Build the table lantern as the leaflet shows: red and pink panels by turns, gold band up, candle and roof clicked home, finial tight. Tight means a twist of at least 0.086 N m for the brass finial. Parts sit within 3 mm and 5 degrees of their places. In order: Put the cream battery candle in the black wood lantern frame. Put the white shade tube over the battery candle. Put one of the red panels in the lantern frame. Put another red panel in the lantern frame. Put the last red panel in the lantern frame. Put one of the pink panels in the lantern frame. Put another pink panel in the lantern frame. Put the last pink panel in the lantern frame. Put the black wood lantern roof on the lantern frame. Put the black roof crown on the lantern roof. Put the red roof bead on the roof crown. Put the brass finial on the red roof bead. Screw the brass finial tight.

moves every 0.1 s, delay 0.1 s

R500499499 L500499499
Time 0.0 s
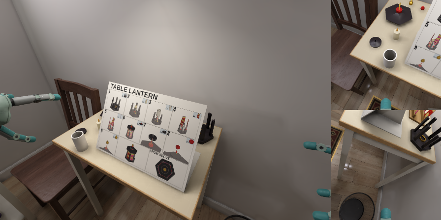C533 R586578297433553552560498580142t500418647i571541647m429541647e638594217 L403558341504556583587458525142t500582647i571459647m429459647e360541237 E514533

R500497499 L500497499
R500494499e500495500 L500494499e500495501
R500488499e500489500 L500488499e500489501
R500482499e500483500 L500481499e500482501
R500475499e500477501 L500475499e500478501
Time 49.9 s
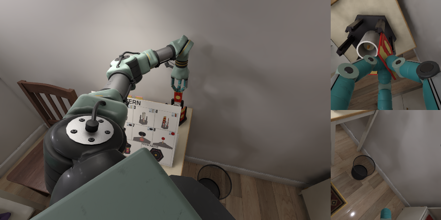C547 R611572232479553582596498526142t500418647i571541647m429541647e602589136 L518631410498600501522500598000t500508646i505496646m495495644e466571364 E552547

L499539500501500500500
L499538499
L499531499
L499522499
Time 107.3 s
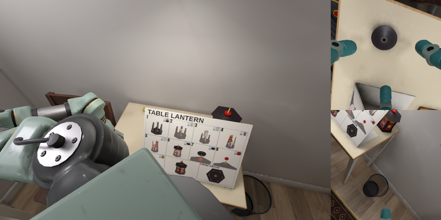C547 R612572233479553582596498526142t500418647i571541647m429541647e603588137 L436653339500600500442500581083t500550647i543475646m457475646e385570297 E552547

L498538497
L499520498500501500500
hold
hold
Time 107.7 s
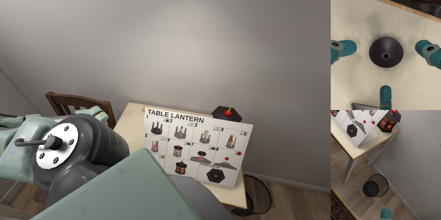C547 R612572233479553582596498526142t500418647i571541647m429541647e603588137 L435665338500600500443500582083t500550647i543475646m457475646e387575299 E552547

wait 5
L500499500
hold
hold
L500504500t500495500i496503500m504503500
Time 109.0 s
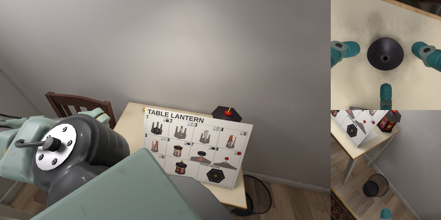C547 R612572233479553582596498526142t500418647i571541647m429541647e603588137 L436668339500600500443500582074t500545647i539478646m461478646e387577299 E552547

L500515499t500495500i496502500m504502500e511541473
L500510498t500495500i496502500m504502500e509528483
Lt500495500i496502500m504502500
Lt500495500i496502500m504502500
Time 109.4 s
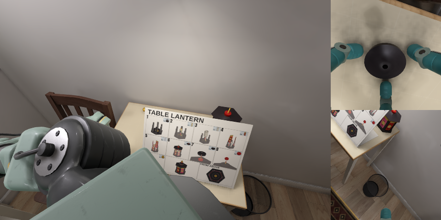C547 R612572233479553582596498526142t500418647i571541647m429541647e603589137 L436673339501600500443500582063t500538647i535480646m466480646e390589292 E552547

Lt500494500i496502500m504502500
Lt500494500i496502500m504502500
Lt500494500i496502500m504502500
Lt500494500i496502500m504502500
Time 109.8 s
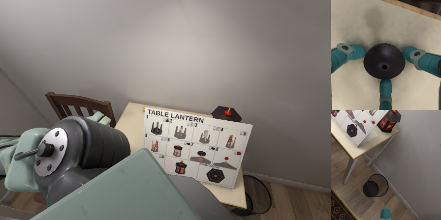C547 R612572233479553582596498526142t500418647i571541647m429541647e603589137 L436673339500600500443500582053t500532647i532481646m470482646e390590291 E552547

Lt500494499i496502500m504503500
Lt500497499i497502499m503502499
Lt500493497i491505497m509506497
Lt500489496i486508496m514508495
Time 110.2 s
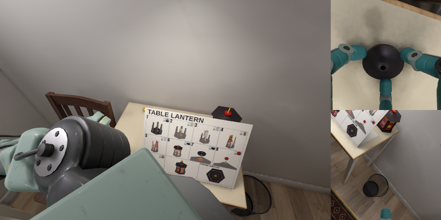C547 R612572233479553582596498526142t500418647i571541647m429541647e603588137 L436673339500600500443500582050t500530647i531482646m471483647e391590291 E552547

L499500499m515508495
L499496499i487507496
L498488499e495486506
L499471500e489466516
L499454501e484446523
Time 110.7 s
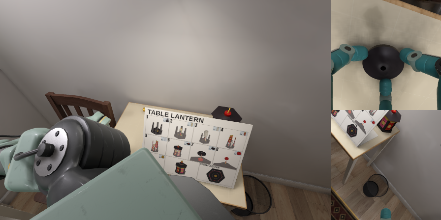C547 R612572233479553582596498526142t500418647i571541647m429541647e603588137 L436672339500600500443500582048t500529646i530483646m472483646e390589291 E552547

L502440503e486438527
L504433505500499500500
L508430509
L510429512
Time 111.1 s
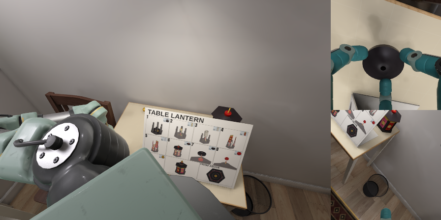C547 R612572233479553582596498526142t500418647i571541647m429541647e603588137 L437656340500600501443500582048t500529646i530483646m472483646e386572298 E552547

L514431516e502471520
L518433521i487506496e505475526
L524437526e511482535
L530441530
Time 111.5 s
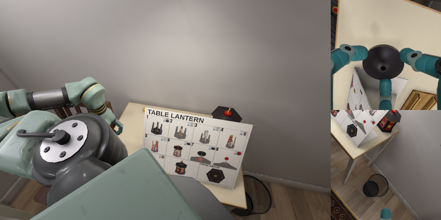C547 R612572233479553582596498526142t500418647i571541647m429541647e603588137 L441634345500600501442499582048t500529646i530483646m472483646e385561303 E552547

L537447533
L543454536500499500500
L549462537
L553469537i486505496m514509494e542492562
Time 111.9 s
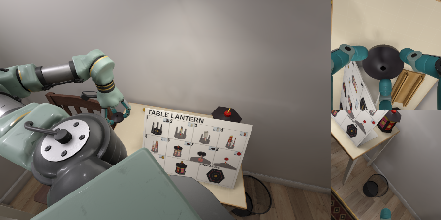C547 R612573233479553582596498526142t500418647i571541647m429541647e603589137 L451617355500600501442500582048t500529646i530483646m472483646e391556318 E552547

L557476536e548493561
L560482534e551494557
L563487532
L565492530500499500500
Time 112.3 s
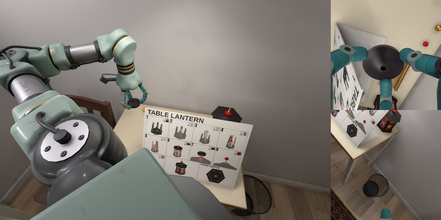C547 R612572232479553582596498526142t500418647i571541647m429541647e602589137 L469608367500600500442500581048t500529646i529482646m471484646e405553338 E552547

L566496527i487506496m515507495
L567499524
L568502521
L569504518
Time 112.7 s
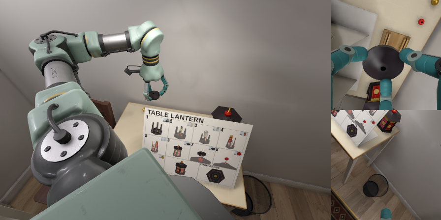C547 R611572232479553582596498526142t500418647i571541647m429541647e602588137 L490606376499600500441500581048t500528646i529482646m472483646e424549353 E552547

L570505516
L570507513e569496522
L571508510501499499500
L571509507
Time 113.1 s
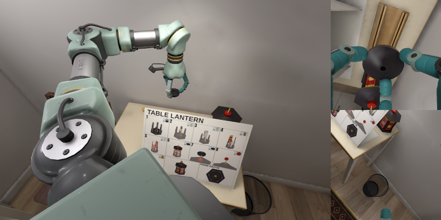C547 R611572232479553582596498526142t500418647i571541647m429541647e602589136 L512608382499600500441500581048t500528646i529482646m472483646e445548362 E552547

L571509504
L571511500
L570511497
L570512494
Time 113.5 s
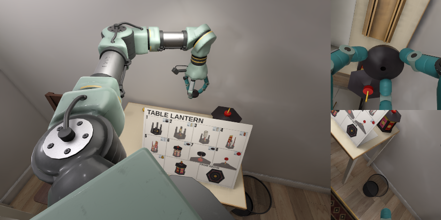C547 R611572232479553582596498526142t500418647i571541647m429541647e602589136 L535612384500600500440500580048t500528646i529482646m472483646e467549366 E552547

L570512491
L569513488500499499500
L567515484
L563516482
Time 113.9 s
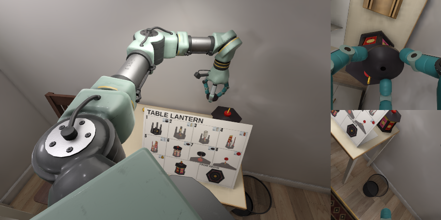C547 R611572232479553582596498526142t500418647i571541647m429541647e602589136 L558616382500600500440500580048t500528646i529482646m472483646e490551364 E552547

L551518482
L537519485
L520514490
hold
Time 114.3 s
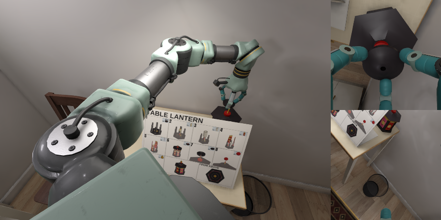C547 R611572232479553582596498526142t500418647i571541647m429541647e601589136 L576622377500600500440500580048t500528646i529482646m472483646e508555358 E552547

hold
hold
hold
hold
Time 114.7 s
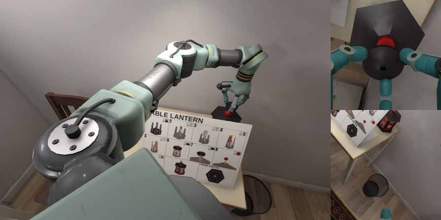C547 R611572232479553582596498526142t500418647i571541647m429541647e601589136 L579624376500600500439500580048t500528646i529482646m472483646e511557357 E552547

hold
L497501501
L496504503
L496507503
L497509502t499491497i487507496m516506495
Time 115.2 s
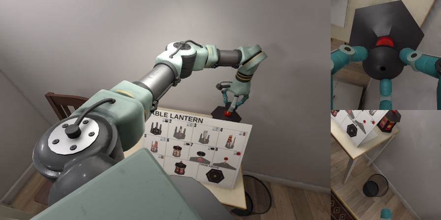C547 R611572232479553582596498526142t500418647i571541647m429541647e601589136 L578625376500600500440500580048t500528646i529482646m472483646e510557357 E552547

L498511500
L498513499
L498516499t499491497i487506496m516508494
L498518500
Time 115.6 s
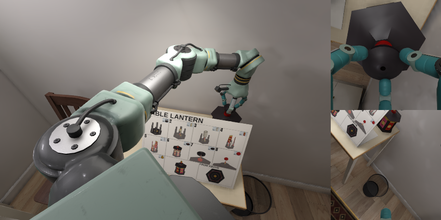C547 R611572232479553582596498526142t500418647i571541647m429541647e601589136 L578629377500600500439500580048t500528646i530483646m472483646e510559356 E552547

L498518500
L498515500
L499509500
hold
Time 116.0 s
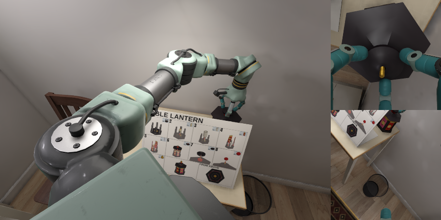C547 R611572232479553582596498526142t500418647i571541647m429541647e601589136 L578635377500600500440500580048t500528646i530483646m472483646e511563356 E552547

L498501499
hold
hold
Lt499491497i486505496m514508495
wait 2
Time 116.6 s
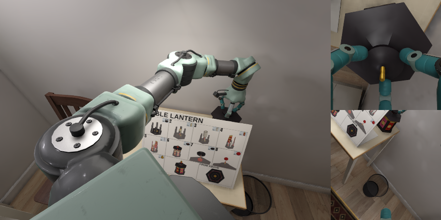C547 R611572232479553582596498526142t500418647i571541647m429541647e601589136 L578636377500600500440500580048t500528646i530483646m472483646e511564356 E552547

hold
L497499500
hold
hold
hold
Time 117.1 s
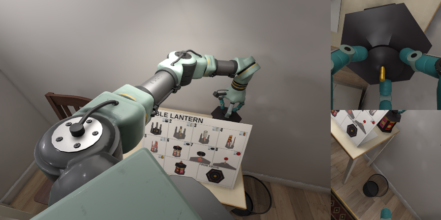C547 R611572232479553582596498526142t500418647i571541647m429541647e601589136 L578636377500600500440500580048t500528646i530482646m472483646e511564356 E552547

Lt499493498i490504498m511506497
L498498499t500498499i497501499m504502499
Lt500501500i501500500m499500500
L498496499t500502500i502499500m499499500
L499487500t500503500i503499500m498499500
L498474500t500504500i503498500m497498500
L494459501t500511500i507496500m493496500
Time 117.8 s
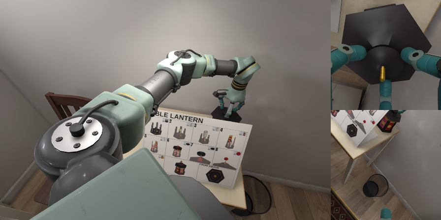C547 R611572232479553582596498526142t500418647i571541647m429541647e601589136 L578635377500600500440500580053t500531646i532481646m470482646e511563356 E552547

L486450503t500510500i504498500m495497500
L468458509
L451474515
L437495520m499500500
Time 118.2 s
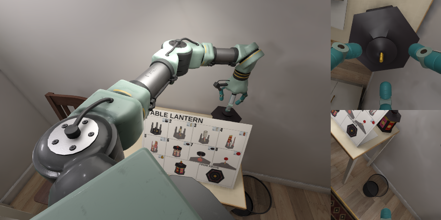C547 R611572232479553582596498526142t500418647i571541647m429541647e601589136 L574622378501600500440500580068t500542646i537478646m464479646e506555359 E552547

L433509521
L433519521
L434525520
L436529520
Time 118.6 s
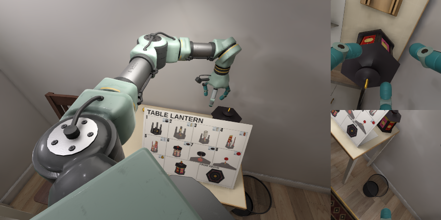C547 R611572232479553582596498526142t500418647i571541647m429541647e602589136 L555622384501600500439500580068t500542646i537478646m464479646e487555365 E552547

L437530519
L438531519
L438532519
L438533519
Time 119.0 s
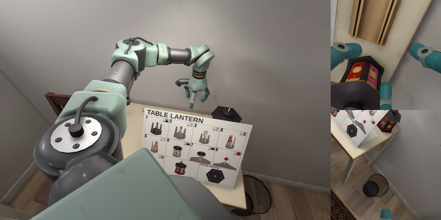C547 R611572232479553582596498526142t500418647i571541647m429541647e602589136 L535632391500600500440500580068t500542646i537478646m463479646e470559366 E552547

L438533519
L438533519
L439533519
L439534518500499501500
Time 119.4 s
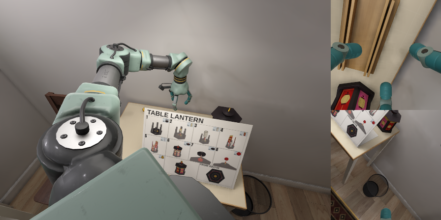C547 R611572232479553582596498526142t500418647i571541647m429541647e602589136 L515643397501600500440500580068t500542646i537478646m463479646e456563364 E552547

L439534518
L440534518
L443533518501500500500
L453531514
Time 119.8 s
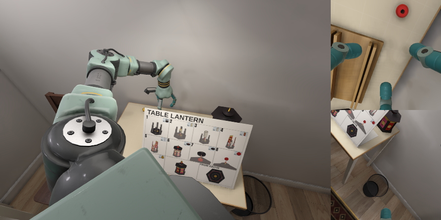C547 R611572232479553582596498526142t500418647i571541647m429541647e602589136 L496655403500600500439500579068t500542646i537478646m463479646e447566362 E552547

L466528510
L481519505
hold
hold
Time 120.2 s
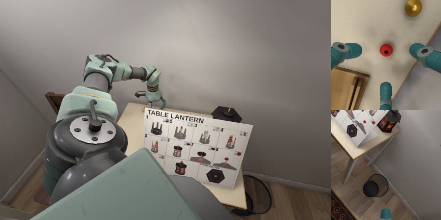C547 R611572232479553582596498526142t500418647i571541647m429541647e602589136 L483665407500600500439500579068t500542646i537478646m463479646e445569360 E552547

hold
hold
hold
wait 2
L501498498
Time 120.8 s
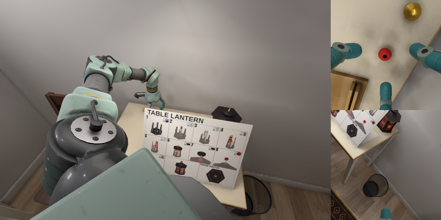C547 R611572232479553582596498526142t500418647i571541647m429541647e602589136 L483665407500600500439500579068t500542646i537478646m463479646e445570360 E552547

hold
hold
L500498499
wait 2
L500501499t500495500i496503500m504502500
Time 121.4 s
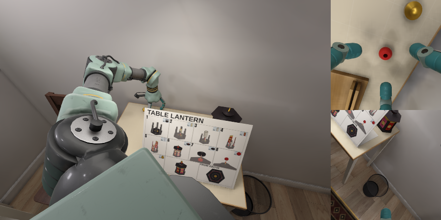C547 R611572232479553582596498526142t500418647i571541647m429541647e602589136 L483665407500600500439500579068t500542646i537478646m463479646e445570360 E552547

L501505499
L501509499t500495500m504502500
L501512499t500495500i496502500m504502500
L500512499t500495500i496502500m504502500
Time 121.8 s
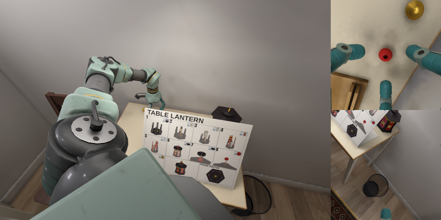C547 R611572232479553582596498526142t500418647i571541647m429541647e602589136 L484667407500600500439500579059t500537646i533481646m467481646e446571360 E552547

L500512499t500495500i496502500m504502500
L500510499t500495500i496502500m504503500
L500508498t500495500i496502500m504503500
L500505499t500495500i496502500m504502500
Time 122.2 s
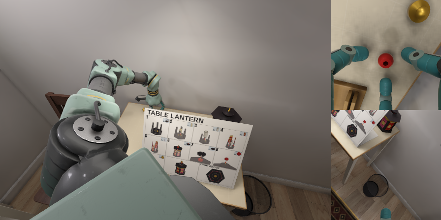C547 R611572232479553582596498526142t500418647i571541647m429541647e602589136 L484672407500600500439500579047t500530646i528484646m472484646e448573360 E552547

Lt500495500i497502500m504502500
Lt500495500i497502500m504502500
Lt500495500i497502500m504502500
Lt500495500i497502500m504502500
